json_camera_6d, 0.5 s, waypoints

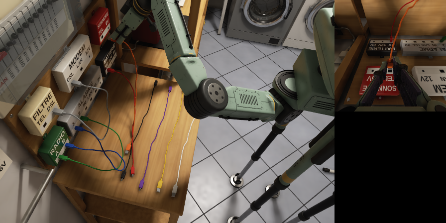R -176 -276 895, -61 37 70, -22 77 -60, 14. Base. Camera 873, 6 -61 -79
{"arm": {"position": [-0.176, -0.276, 0.895], "rotation": [0.763, 0.521, 0.382, -0.222, 0.767, -0.602], "gripper": 0.014}, "base": [0.000, 0.000, 0.000]}

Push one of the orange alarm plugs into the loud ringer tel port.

{"arm": {"position": [-0.192, -0.277, 0.897], "rotation": [0.763, 0.521, 0.381, -0.222, 0.767, -0.602], "gripper": 0.001}, "base": [0.000, 0.000, 0.000]}
